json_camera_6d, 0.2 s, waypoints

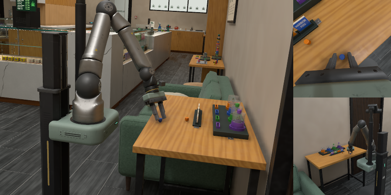R 66 94 1511, 29 95 -14, -73 12 -67, 35. Base. Camera 488, 6 -97 -25
{"arm": {"position": [0.066, 0.094, 1.511], "rotation": [0.615, -0.295, -0.731, -0.735, 0.122, -0.667], "gripper": 0.035}, "base": [0.000, 0.000, 0.000]}

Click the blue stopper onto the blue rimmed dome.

{"arm": {"position": [0.067, 0.094, 1.511], "rotation": [0.615, -0.295, -0.731, -0.734, 0.123, -0.667], "gripper": 0.008}, "base": [0.000, 0.000, 0.000]}
